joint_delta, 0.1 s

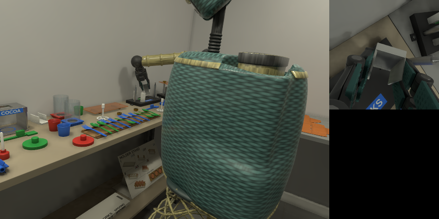R joints 117 52 58 95 -107 -96 83, 813 -496 113, 12 -58 -81, -73 -60 32, 39. Torso joints 539. Base. Camera -316 749 404, 57 -77 -26, -78 -61 10

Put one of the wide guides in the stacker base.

R478476509471503458706490 B500500500
